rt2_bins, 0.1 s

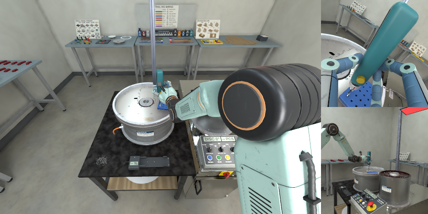R 665 191 334, 95 28 -11, 28 -96 0, 23, tips 0 -33 146, 7 11 141, -8 11 142. Base. Head -1 43. Camera 58 209 737, 74 -1 -68, -2 -100 0

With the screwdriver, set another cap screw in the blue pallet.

0 128 128 125 128 128 128 240 128 128 128 128 128 128 128 128 128 128 128 128 128 128
